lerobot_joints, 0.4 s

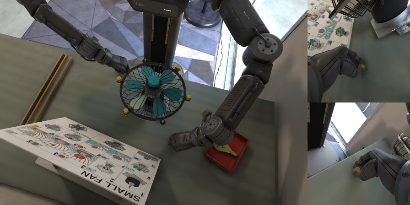R joints 91 52 -115 123 108 -43 -54, 342 -95 14, 0 0 -100, -34 94 0, 6, tips 12 28 104, 21 45 106, 5 49 105, -8 34 48, -18 35 44. L joints 82 43 -98 66 123 -53 -63, 602 217 14, 0 0 -100, -31 95 0, 8, tips 13 -29 104, 20 -50 105, 5 -48 105, -8 -34 50, -18 -33 45. Torso joints 647. Base. Camera 793 144 732, -42 -7 -90, -25 97 4
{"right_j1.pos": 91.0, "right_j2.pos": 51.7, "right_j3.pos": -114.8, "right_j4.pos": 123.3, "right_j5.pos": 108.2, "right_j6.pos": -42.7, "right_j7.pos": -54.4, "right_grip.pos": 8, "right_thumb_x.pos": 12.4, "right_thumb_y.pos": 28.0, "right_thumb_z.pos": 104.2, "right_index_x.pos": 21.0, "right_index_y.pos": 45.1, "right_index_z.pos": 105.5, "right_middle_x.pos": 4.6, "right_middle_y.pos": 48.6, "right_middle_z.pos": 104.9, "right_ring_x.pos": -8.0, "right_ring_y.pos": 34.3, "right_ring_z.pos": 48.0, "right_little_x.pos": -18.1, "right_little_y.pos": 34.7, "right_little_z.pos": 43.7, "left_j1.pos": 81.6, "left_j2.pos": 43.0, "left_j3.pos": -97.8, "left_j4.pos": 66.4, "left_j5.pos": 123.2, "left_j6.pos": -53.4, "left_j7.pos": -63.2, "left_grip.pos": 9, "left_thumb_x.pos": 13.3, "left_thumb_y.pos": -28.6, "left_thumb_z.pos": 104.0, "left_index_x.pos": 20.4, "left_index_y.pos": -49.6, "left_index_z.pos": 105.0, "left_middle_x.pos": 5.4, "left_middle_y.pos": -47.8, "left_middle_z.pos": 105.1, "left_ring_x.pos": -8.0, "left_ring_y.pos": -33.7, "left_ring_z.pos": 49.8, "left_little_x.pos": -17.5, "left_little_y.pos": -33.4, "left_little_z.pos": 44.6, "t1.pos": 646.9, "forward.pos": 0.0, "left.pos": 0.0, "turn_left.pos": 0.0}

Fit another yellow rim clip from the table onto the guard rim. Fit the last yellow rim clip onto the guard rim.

{"right_j1.pos": 98.9, "right_j2.pos": 52.6, "right_j3.pos": -111.3, "right_j4.pos": 126.7, "right_j5.pos": 114.4, "right_j6.pos": -47.6, "right_j7.pos": -50.6, "right_grip.pos": 0, "right_thumb_x.pos": 13.9, "right_thumb_y.pos": 43.0, "right_thumb_z.pos": 99.0, "right_index_x.pos": 18.1, "right_index_y.pos": 36.4, "right_index_z.pos": 101.8, "right_middle_x.pos": 5.3, "right_middle_y.pos": 41.7, "right_middle_z.pos": 101.5, "right_ring_x.pos": -9.0, "right_ring_y.pos": 35.5, "right_ring_z.pos": 46.8, "right_little_x.pos": -18.1, "right_little_y.pos": 34.8, "right_little_z.pos": 42.6, "left_j1.pos": 90.7, "left_j2.pos": 45.1, "left_j3.pos": -99.7, "left_j4.pos": 72.1, "left_j5.pos": 123.4, "left_j6.pos": -57.2, "left_j7.pos": -56.3, "left_grip.pos": 0, "left_thumb_x.pos": 13.9, "left_thumb_y.pos": -39.0, "left_thumb_z.pos": 100.6, "left_index_x.pos": 19.3, "left_index_y.pos": -44.6, "left_index_z.pos": 102.8, "left_middle_x.pos": 5.0, "left_middle_y.pos": -41.6, "left_middle_z.pos": 102.2, "left_ring_x.pos": -8.0, "left_ring_y.pos": -34.7, "left_ring_z.pos": 48.0, "left_little_x.pos": -17.5, "left_little_y.pos": -34.4, "left_little_z.pos": 42.9, "t1.pos": 645.8, "forward.pos": -0.1, "left.pos": -0.1, "turn_left.pos": 0.0}
